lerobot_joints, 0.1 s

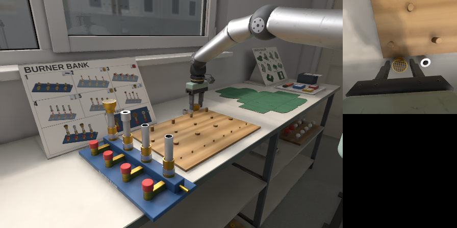R joints 75 75 -10 44 11 61 -13, 175 -696 29, 0 0 -100, 94 34 0, 54. Torso joints 544. Base. Camera 655 156 358, -35 -86 -36, -93 37 1
{"j1.pos": 75.3, "j2.pos": 75.5, "j3.pos": -10.2, "j4.pos": 44.2, "j5.pos": 11.4, "j6.pos": 61.0, "j7.pos": -13.3, "grip.pos": 49, "t1.pos": 544.1, "forward.pos": 0.0, "left.pos": 0.0, "turn_left.pos": 0.0}

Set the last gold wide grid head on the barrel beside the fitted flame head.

{"j1.pos": 75.3, "j2.pos": 75.5, "j3.pos": -10.2, "j4.pos": 44.2, "j5.pos": 11.4, "j6.pos": 61.1, "j7.pos": -13.3, "grip.pos": 13, "t1.pos": 544.1, "forward.pos": 0.0, "left.pos": 0.0, "turn_left.pos": 0.0}
